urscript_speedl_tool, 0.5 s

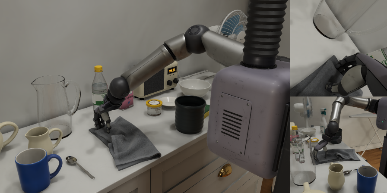R -155 496 913, 3 100 -3, -72 4 70, 40, tips 13 13 104, 18 66 105, 3 66 105, -10 66 103. Camera 516, 0 38 93, 100 0 0

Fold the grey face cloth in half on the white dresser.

speedl(in_tool([0.000, 0.000, 0.000, 0.00, 0.00, 0.00]), a=5)
rq_move(172)
set_thumb([0.000, 0.008, 0.000])
set_index([0.000, -0.011, 0.000])
set_middle([0.000, -0.011, 0.001])
set_ring([0.000, -0.013, -0.001])
